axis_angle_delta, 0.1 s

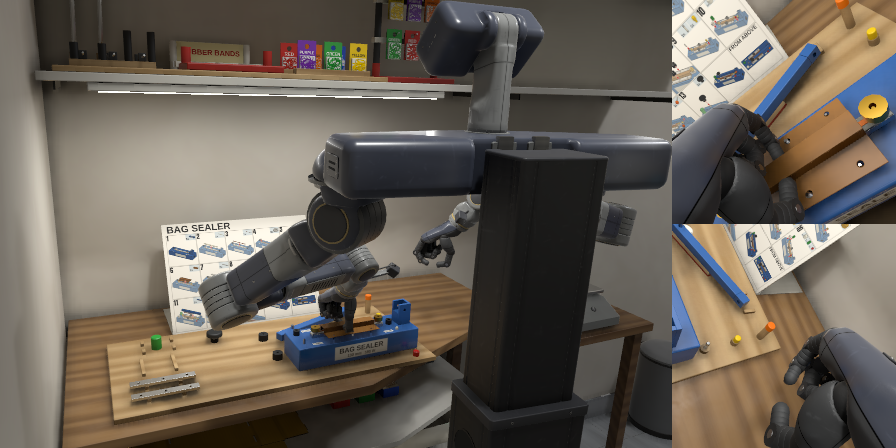R 543 -199 179, 0 0 -100, 71 71 0, 10, tips 17 30 107, 18 65 108, 7 44 74, -10 40 66, -22 39 60. L 440 89 76, 0 -2 -100, -99 -11 0, 9, tips 18 -30 106, 18 -63 108, 6 -45 63, -10 -42 56, -22 -42 51. Base. Camera -736 491 657, 92 -30 -25, -30 -95 3

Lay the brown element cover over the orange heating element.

right position: 0.0 0.0 0.0; rotation: -0.94 0.35 -0.02 0.1; gripper: 1.0; thumb: 0.0 -0.1 0.0; index: 0.0 0.0 0.0; middle: 0.0 0.0 0.0; ring: 0.0 0.0 0.0; little: 0.0 0.0 0.0
left position: 0.0 0.1 -0.2; gripper: 0.0; thumb: 0.1 -1.1 -0.5; index: 0.2 1.2 -0.6; middle: 0.0 0.1 0.0; ring: 0.0 0.1 0.1; little: 0.0 0.0 0.0
base: 0.0 0.0 0.0
